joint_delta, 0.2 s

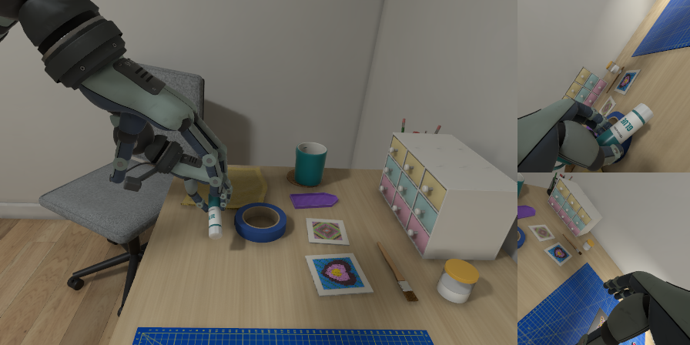R joints 152 10 57 100 58 -20 -2, 501 -44 1035, 0 0 -100, 100 0 0, 81, tips 13 -10 103, 18 89 104, 3 90 105, -11 90 102. L joints 138 -7 -13 127 -18 42 -8, 523 220 819, 30 3 -95, -95 8 -30, 19, tips 13 -22 104, 18 -55 105, 4 -54 105, -11 -52 102. Torso joints 603. Camera 577 -349 1208, 5 88 -48, 100 -3 5

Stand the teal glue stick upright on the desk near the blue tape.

L503485493513472539410486t500484495i499510497m500505498r500502499
